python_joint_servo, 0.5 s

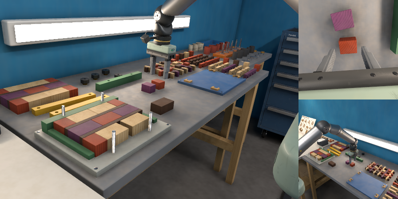R joints 16 51 5 78 -5 52 -94, 648 -136 59, 0 0 -100, 100 -9 0, 58. Torso joints 515. Base. Camera 100 683 351, 54 -75 -38, -79 -60 7
arm.servo_j([0.276, 0.885, 0.089, 1.361, -0.087, 0.899, -1.641])
arm.gripper.move(0.058)
torso.move(0.515)
base.move(0.000, 0.000, 0.000)

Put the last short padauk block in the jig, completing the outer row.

arm.servo_j([0.273, 0.934, 0.087, 1.363, -0.093, 0.848, -1.635])
